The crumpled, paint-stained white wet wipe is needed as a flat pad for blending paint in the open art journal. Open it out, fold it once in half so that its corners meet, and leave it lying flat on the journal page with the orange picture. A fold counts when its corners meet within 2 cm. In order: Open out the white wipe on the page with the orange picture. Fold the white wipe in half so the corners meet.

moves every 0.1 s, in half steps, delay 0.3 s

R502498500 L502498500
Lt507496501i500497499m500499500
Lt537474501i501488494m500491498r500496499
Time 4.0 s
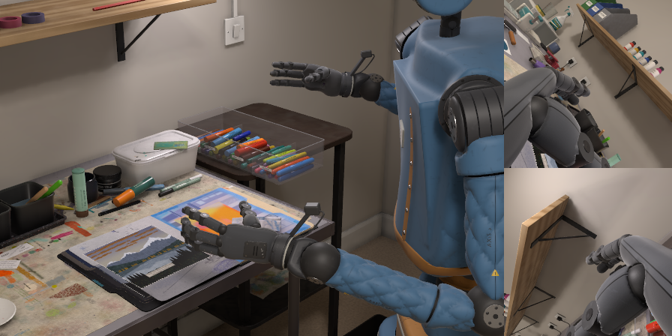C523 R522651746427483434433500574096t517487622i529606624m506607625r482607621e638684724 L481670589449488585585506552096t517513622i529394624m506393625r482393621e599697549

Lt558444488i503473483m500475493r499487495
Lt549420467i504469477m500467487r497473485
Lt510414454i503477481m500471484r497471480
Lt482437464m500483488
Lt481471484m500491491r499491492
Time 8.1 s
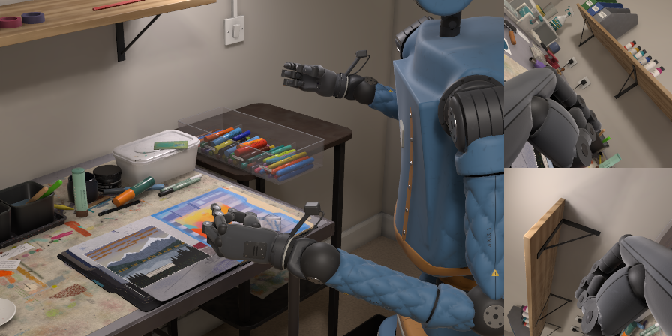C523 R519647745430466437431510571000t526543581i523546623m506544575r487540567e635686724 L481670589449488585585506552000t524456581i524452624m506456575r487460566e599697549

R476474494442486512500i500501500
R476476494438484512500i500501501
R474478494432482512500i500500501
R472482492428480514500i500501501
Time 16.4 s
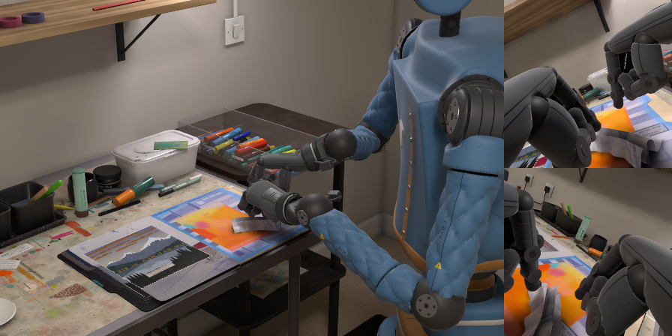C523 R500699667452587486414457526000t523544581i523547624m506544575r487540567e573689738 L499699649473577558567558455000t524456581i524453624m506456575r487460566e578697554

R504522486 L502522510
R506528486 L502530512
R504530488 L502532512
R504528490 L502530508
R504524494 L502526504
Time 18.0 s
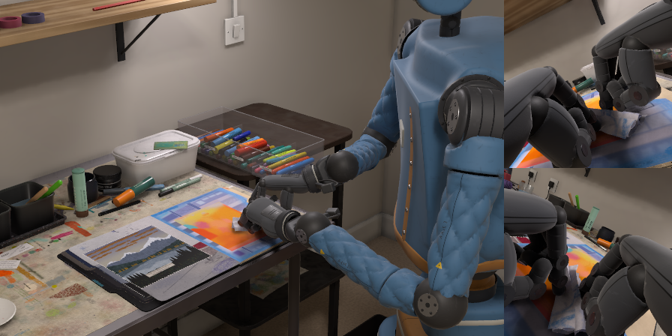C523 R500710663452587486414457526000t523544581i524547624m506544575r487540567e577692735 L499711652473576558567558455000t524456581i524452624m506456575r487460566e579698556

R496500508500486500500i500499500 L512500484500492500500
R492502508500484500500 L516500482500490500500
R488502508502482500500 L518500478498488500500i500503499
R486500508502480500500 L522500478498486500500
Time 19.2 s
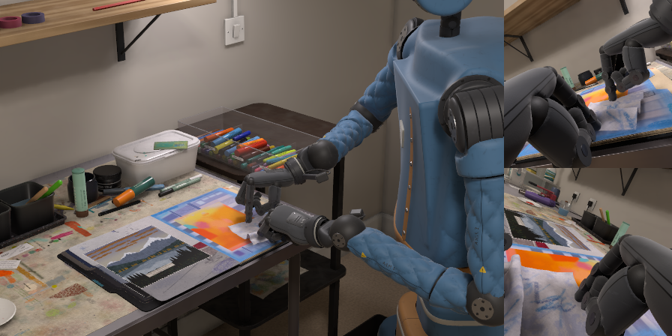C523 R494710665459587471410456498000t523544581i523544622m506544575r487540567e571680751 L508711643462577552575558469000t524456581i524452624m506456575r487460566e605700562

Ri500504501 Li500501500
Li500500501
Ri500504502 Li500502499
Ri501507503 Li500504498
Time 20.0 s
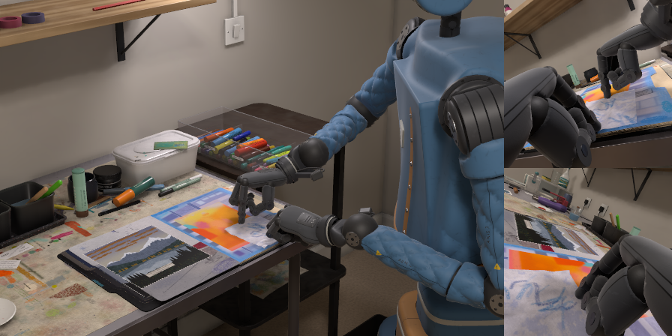C523 R491711664462586467411456489000t523544581i524549624m506544575r487540567e568677752 L512711641459577549577558473000t524456581i523453624m506456575r487460566e612699566

R502500500i500498499 L504490498
Ri500497499 L508482496
R508500496i500496498e494498500 L514480490500502502500i500501500
R512500490e496500496 L522486484496506502500i500499501
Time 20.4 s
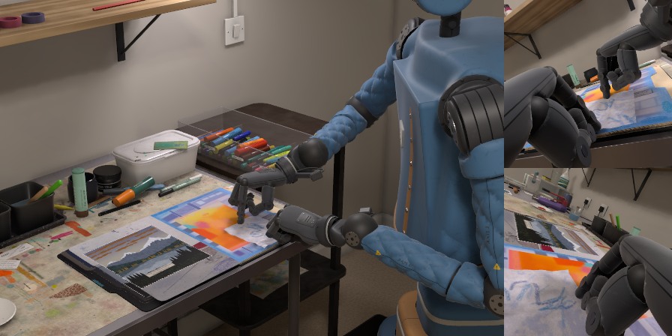C523 R491711664462586467411456489000t523544581i524549624m506544575r487540567e568677752 L512711641459577549577558473000t524457581i523453624m506456575r487460566e612699566

R514500486i500495498 L528496478490512502500
R518500484 L534502476488516502500
R518502482i500496499 L538508472486516500500
R518502484i500496498 L540508472486518502500
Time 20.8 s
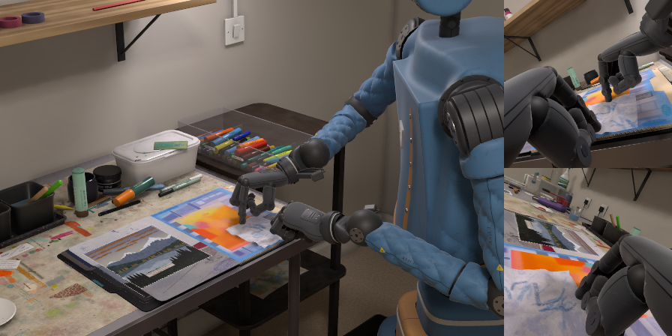C523 R492710663462586467411456489000t523544581i523547623m506544575r487540567e568677752 L515708639460577549576558471000t524456581i523453624m506456575r487460566e613699562

R516502486i499494497 L538508474488518502500i500501500
R512502488 L534508474488514502500
R508502492 L532508478488512502500
Ri500495498 L528506482490512500500
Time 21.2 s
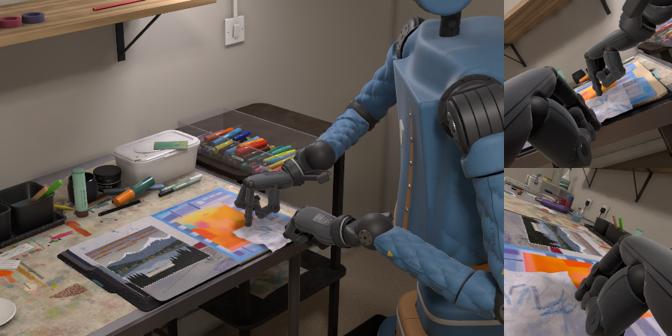C523 R495710661462586467411456489000t523544581i523545623m506544575r487540567e569679750 L522709634464582545572555458000t524456581i524452624m506456575r487460566e612695548

L524504484492510500500
Ri500495498 L518504486494508500500
R504502500 L512502492
hold
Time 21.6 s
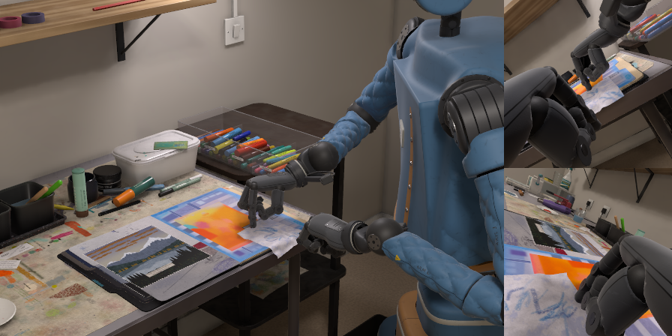C523 R496710659462586467411456489000t523544581i523542621m506544575r487540567e569680749 L529711629467585542566552445000t524456581i524452624m506456575r487460566e611690537

Ri500497498
Ri500497498
Ri500499499 Li500499500
Lt507494504i501484504m500500508r500500502
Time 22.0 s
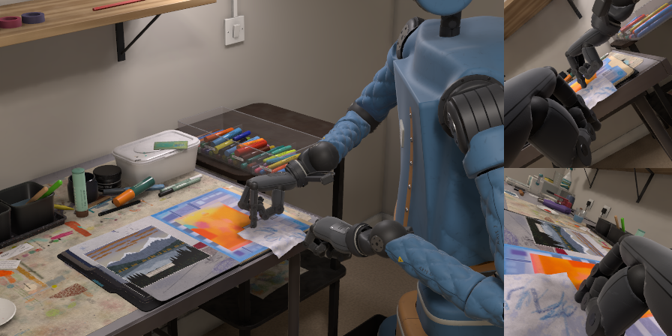C523 R497710659462586467411456489000t523543581i523542622m506544575r487540567e569680749 L532713626470586540563550440000t524456581i524452624m506456575r487460566e611688533

Ri500498499 Lt521478508i505451502m500486534r500499518
Lt529464505i508423485m500441549r498470548
Lt527458495i508426470m500399520r494419542
Ri500497498 Lt513461485i505455473m500413493r491402509
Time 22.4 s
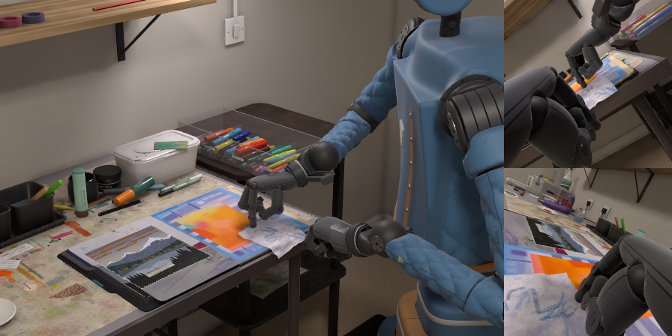C523 R497710659462586467411456489000t523544581i523543621m506544575r487540567e569680749 L532712626470586540563550440000t525455582i524448625m506456577r487460567e611688533

Ri500496498 Lt502476487i502480483r494432484
Li501496495
Lt496496497i500497496m500493492r499492492
Ri500495498 Li499507507m500508507r501509508
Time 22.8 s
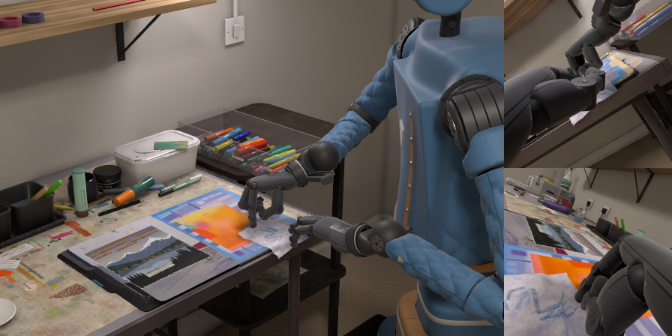C523 R497710659462586467411456489000t523544581i523543621m506544575r487540567e569680749 L532712626470586540563550441028t563409582i532364605m506364616r481386617e611688533

Ri500494497 Li499504505m500513511r501512510
Li499504505r501512510
Ri500494497 Li499506505m500514509r501513508
Li499508507m500514508r501514508
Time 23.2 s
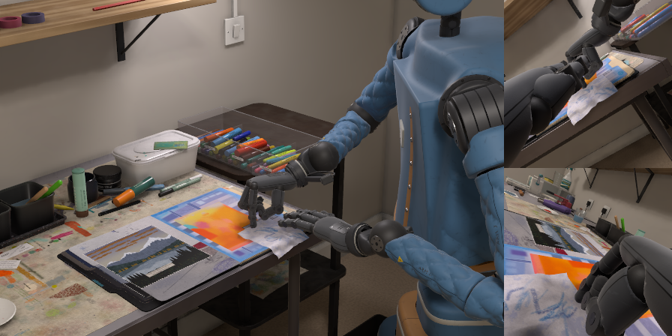C523 R496710659462586467411456489000t523544581i523542621m506544575r487540567e569680749 L532712626470586540563550441026t559397574i533359599m506350604r479359600e611688533

Ri500494497 Lm500514507r501514507
Li499505504m500510504r501513505
Li499508505m500507502r501509503
Li499508505m500506501
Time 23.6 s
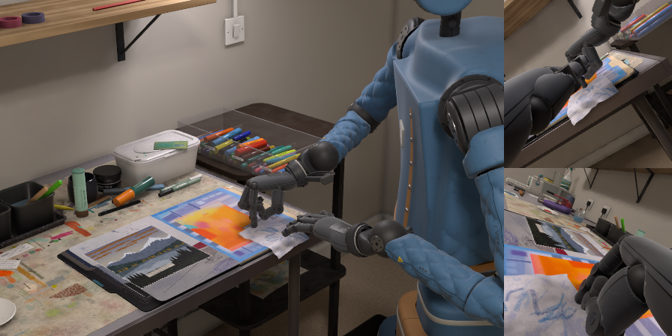C523 R496710659462586467411456489000t523544581i523541621m506544575r487540567e569680749 L532712626470586540563550440010t558397574i532369608m506372621r481380616e611688533

Lm500505501
Li499506504m500505500
Li499506504m500505500
Li499506503m500504500
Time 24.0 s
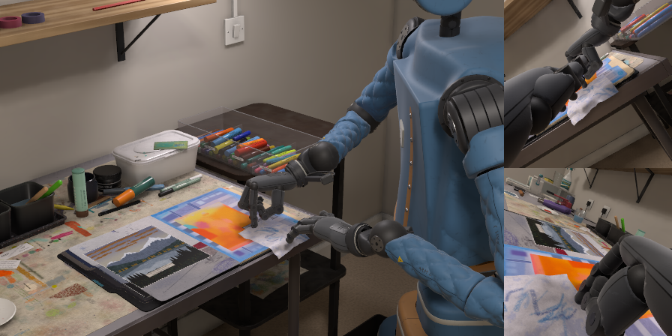C523 R496710659462586467411456489000t523544581i523540621m506544575r487540567e569680749 L532712626470586540563550440000t558397574i531378615m506383625r482393621e611688533

Li499508504m500505500
Ri500495497 Lm500505500
hold
hold
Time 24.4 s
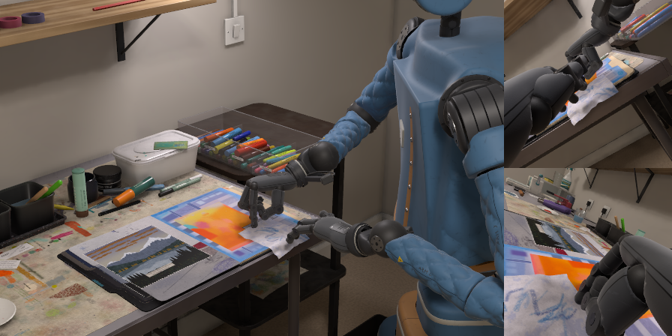C523 R496710659462586467411456489000t523544581i523540621m506544575r487540567e569680749 L532712626470586540563550441000t558397574i530385619m506390625r482393621e611688533

L504510504504500508500
L506522506510500514500
L508532508516498518500
L508536510518498520500
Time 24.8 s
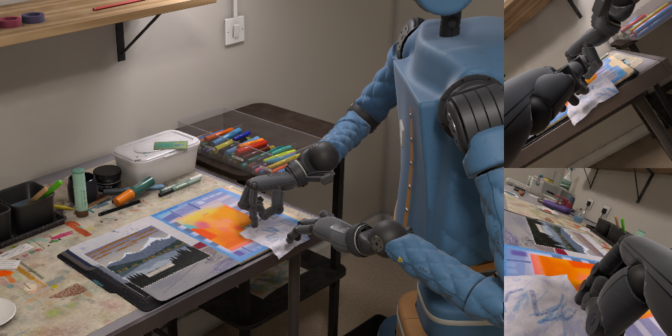C523 R496710659462586467411456489000t523544581i523539620m506544575r487540567e569680749 L532712626470586540563550441000t558397574i529390622m506394625r482393621e611688533

L508542512518498524500
L506544510520498526500
L504546510520498522500
L498546510518500518500
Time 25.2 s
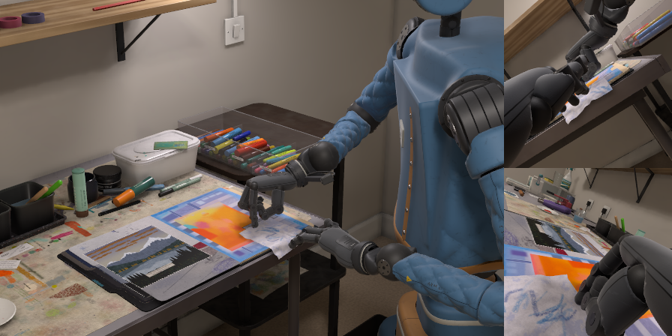C523 R497710659462586467411456489000t523544581i523539620m506544575r487540567e569680749 L533719628459577548556564447000t558397574i529391622m506394625r482393621e617687535

Ri500495498 L492542510516500516500
L488534512514500516500
L486520516
Ri500496497 L484504516502500502500
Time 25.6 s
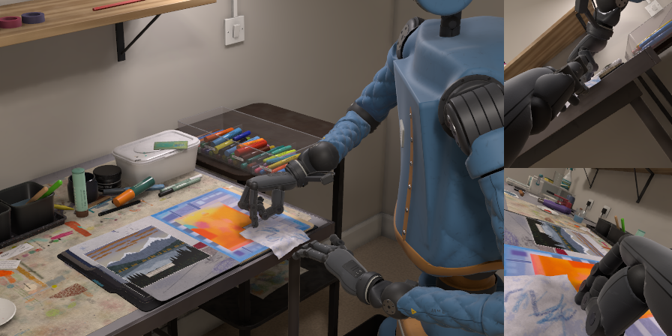C523 R497710659462586467411456489000t523544581i523539620m506544575r487540567e569680749 L533729631446561558544579458000t558397574i529391622m506394625r482393621e617691541

L488492510
Ri500497498 L494488506
L498490502
hold
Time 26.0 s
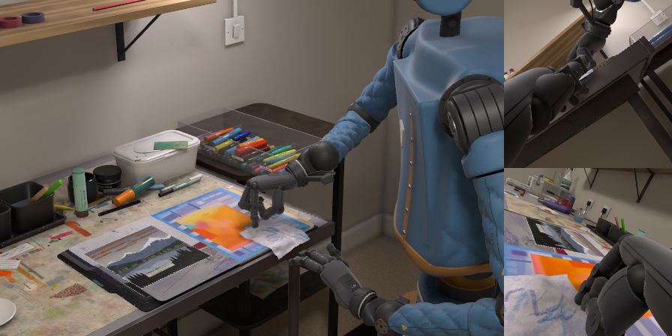C523 R497710659462586467411456489000t523543581i523539620m506544575r487540567e569680749 L530734634442553562538585464000t558397574i529391622m506394625r482393621e612694546

hold
Ri500496498 L500494500500502500500
L498492502
L498488502
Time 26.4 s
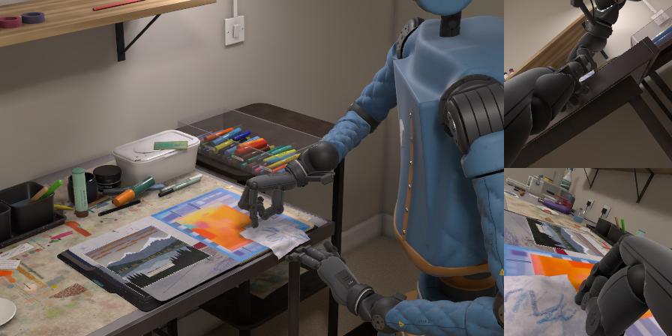C523 R497710659462586467411456489000t523544581i523539620m506544575r487540567e569680749 L529732635442553562539585464000t558397574i529391622m506394625r482393621e612694546

L500484502
L504482498
L506482498500498500500
L506482498500496500500
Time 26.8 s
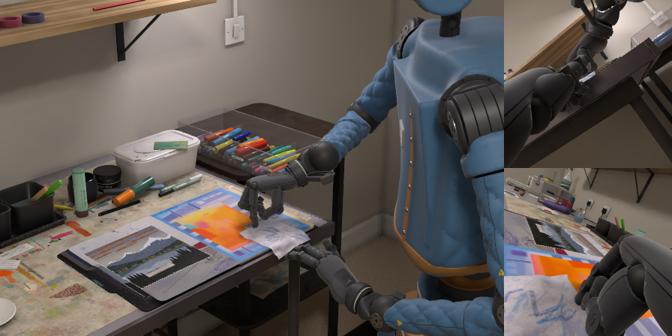C523 R497710659462586467411456489000t523544581i523539620m506544575r487540567e569680749 L528732635443553562538585463000t558397574i529391622m506394625r482393621e611694546

L504482500498496498500
L504482502498496498500
L504482502496494496500
Ri500497498 L504482502494496494500
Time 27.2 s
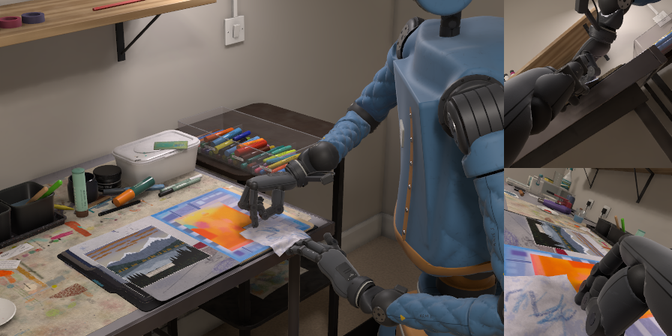C523 R497710659462586467411456489000t523544581i523539620m506544575r487540567e569680749 L529728635442553561539585464000t558397574i529391622m506394625r482393621e614693545

L502480502494498492500
L502482500492498492500
L502482500492498492500
Ri500496498 L502480502492498490500
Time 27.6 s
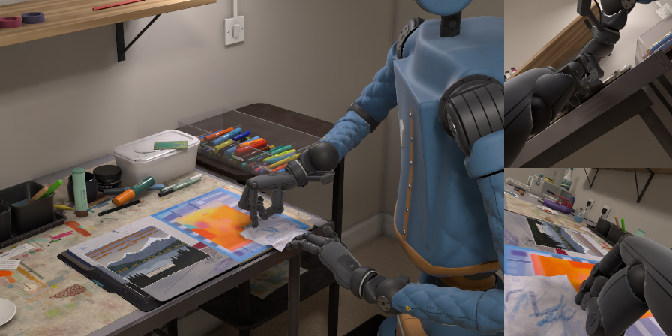C523 R497710659462586467411456489000t523544581i523539620m506544575r487540567e569680749 L529724635442557558543582462000t558397574i529391622m506394625r482393621e618693546

L500480502490498490500
L500480502490498490500
L500480500492498490500
L500480500492500488500
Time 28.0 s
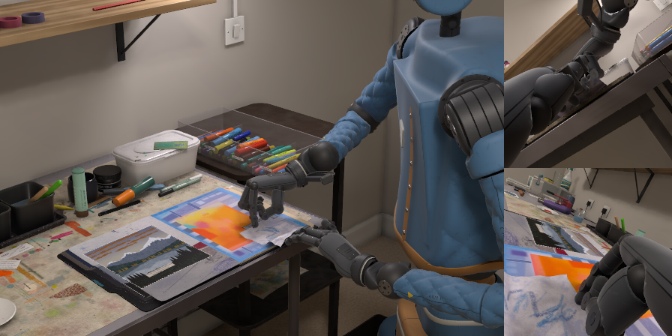C523 R496710659462586467411456489000t523544581i523539620m506544575r487540567e569680749 L530721635446565553550576458000t558397574i529391622m506394625r482393621e620692546

L500480502490500488500
Ri500495498 L500480502490500490500
L500480502492500490500
L498482502492500490500
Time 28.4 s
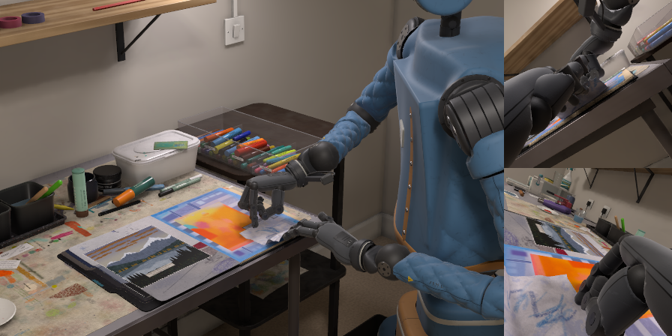C523 R497710659462586467411456489000t523544581i523539620m506544575r487540567e569680749 L529717635451573548556568453000t558397574i529391622m506394625r482393621e621692548

Ri500496497 L498484502492500490500
L500488500
Ri500497498
hold
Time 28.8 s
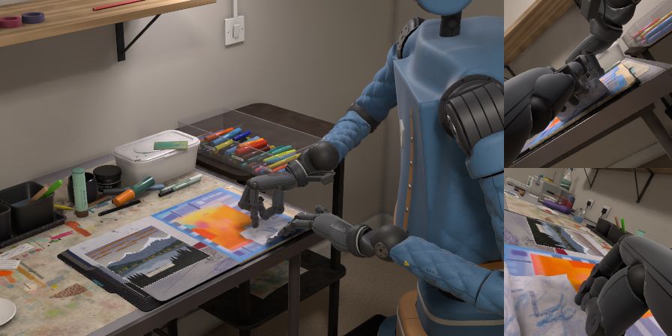C523 R497710659462586467411456489000t523543581i523539620m506544575r487540567e569680749 L529714636457580542562560449000t558397574i529391622m506394625r482393621e620693549

hold
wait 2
L502500500
Ri500496498
hold
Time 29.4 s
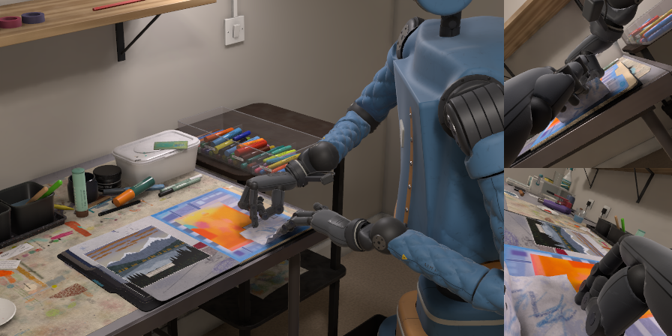C523 R497710659462586467411456489000t523544581i523539620m506544575r487540567e569680749 L529712636459582541563557448000t558397574i529391622m506394625r482393621e619694550

hold
L498494502498500500500
L492490504498502498500
L490488506498504498500
L490488508498504498500
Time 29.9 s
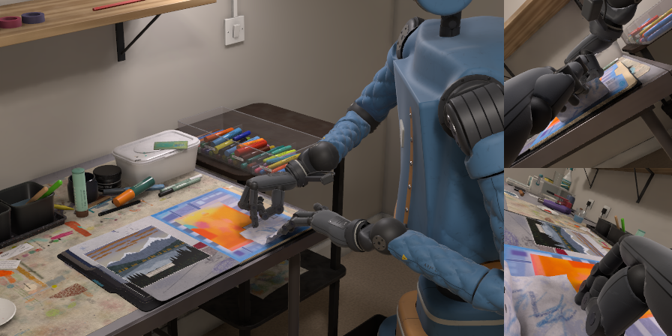C523 R497710659462586467411456489000t523544581i523539620m506544575r487540567e569680749 L529713636459582541563557448000t558397574i529391622m506394625r482393621e619694550

Ri500497498 L488486508498504498500
L488486508498504496500
L488486508496504496500
L488488510496504496500
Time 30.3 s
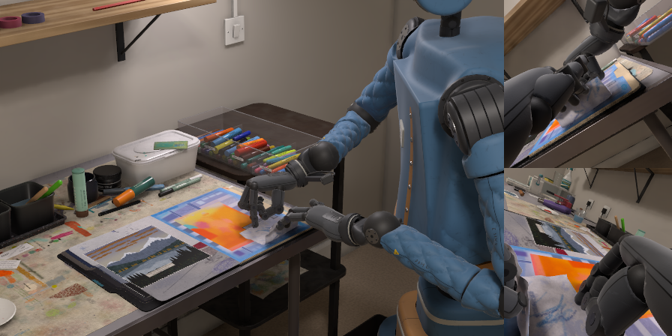C523 R497710659462586467411456489000t523544581i523539620m506544575r487540567e569680749 L527711637461583540563556445000t558397574i529391622m506394625r482393621e615695551

L488490510496502496500
Ri500496498 L488492508496502496500
L494494504
hold
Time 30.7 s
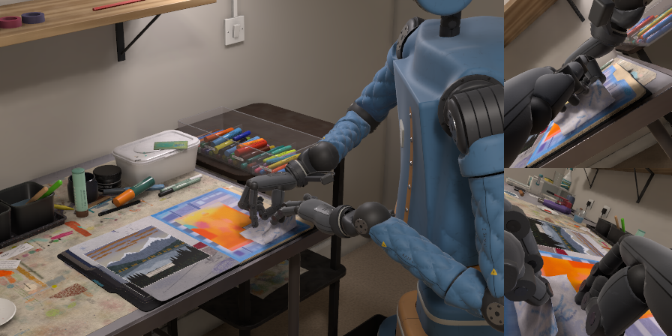C523 R496710659462586467411456489000t523544581i523539619m506544575r487540567e569680749 L524708639466586539563552442000t558397574i529391622m506394625r482393621e608697552

hold
Ri500496498
hold
hold
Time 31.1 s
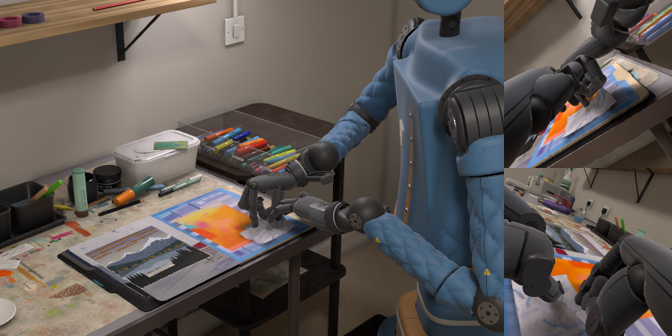C523 R497710659462586467411456489000t523544581i523539620m506544575r487540567e569680749 L522708640467587538563550441000t558397574i529391622m506394625r482393621e605698553

hold
R506504498 L512500490502500502500
R510504494 L524504480506500506500
R516504488 L532510474508500508500
R518502486 L534516472510500510500
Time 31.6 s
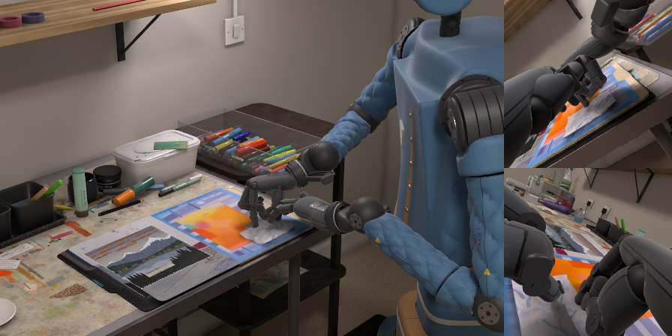C523 R497710659462586467411456489000t523544581i523539620m506544575r487540567e569680749 L522708640467587538563550441000t558397574i529391622m506394625r482393621e605698553

R520502484 L534526472512500512500
R522502484 L532536472514500514500
R520504484 L524546478512500514500
R518504486 L514550488510500512500
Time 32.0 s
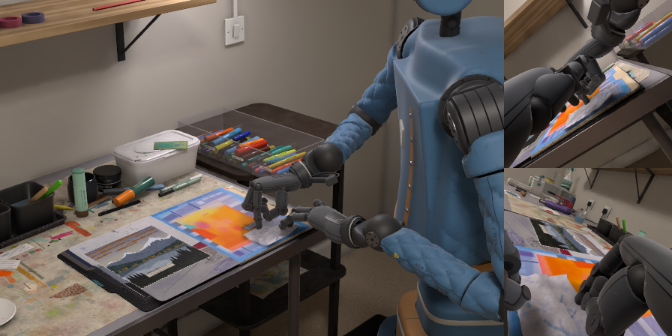C523 R499710657462586467411456489000t523544581i523539620m506544575r487540567e570682748 L529711634461581544559558444000t558397574i529391622m506394625r482393621e613694545

R516504488 L506550496510500510500
R514504490 L500546500508502508500
Ri500497498 L494534506504502506500
L490522512
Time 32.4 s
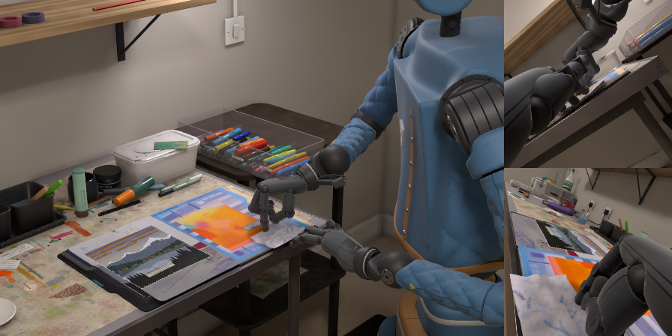C523 R503710654462586467411456489000t523544581i523539620m506544575r487540567e571684746 L533721631454573551553568450000t558397574i529391622m506394625r482393621e619689539

L490510514
L490502512500500500500
Ri500496498
hold
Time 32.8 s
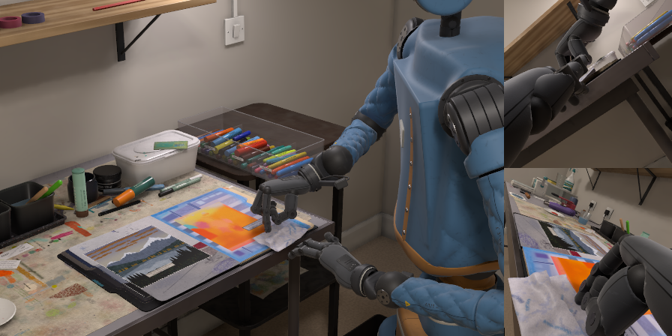C523 R504710653462586467411456489000t523544581i523539620m506544575r487540567e572685745 L531728632452569553550572452000t558397574i529391622m506394625r482393621e615691540

L502498500
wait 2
L502492502500496500500
L504486504500492500500
Ri500496498 L506484506500488500500
